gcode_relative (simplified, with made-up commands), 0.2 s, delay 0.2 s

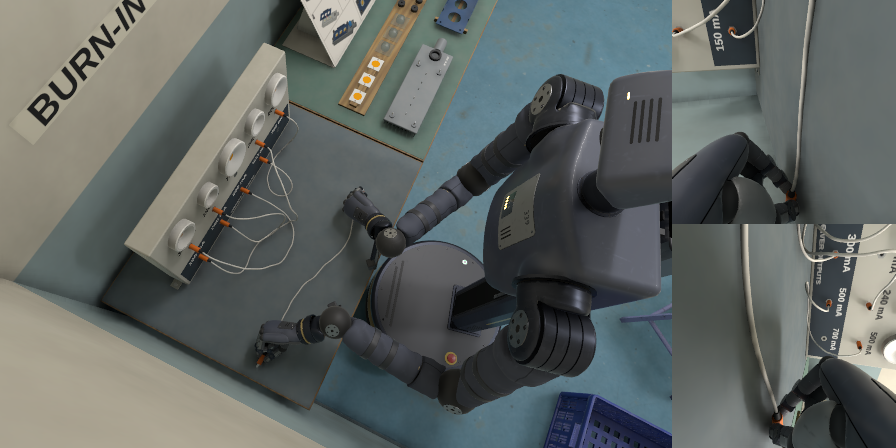R 409 -119 12, -5 -78 -62, 99 -10 4, 0, tips 14 38 124, 15 59 127, 7 44 65, -10 41 58, -21 41 52. L 547 358 12, 26 75 -61, -95 30 -4, 0, tips 14 -37 124, 16 -58 126, 6 -45 63, -10 -41 57, -22 -41 51. Base. Camera 429 367 1105, 2 -34 -94, -97 -24 6

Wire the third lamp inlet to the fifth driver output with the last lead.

T1 G91 G1 X10.3 Y-9.4 Z9.6 A-0.8 B0.1 C4.3 S0.0
T1 M100 (thumb) -0.7 -6.8 2.4
T1 M100 (index) -0.5 5.5 3.1
T1 M100 (middle) 0.0 0.1 -1.0
T2 G91 G1 X3.1 Y-20.2 Z15.3 A1.5 B0.8 C-4.3 S0.5
T2 M100 (thumb) -0.7 5.7 2.5
T2 M100 (index) -1.1 -5.0 2.3
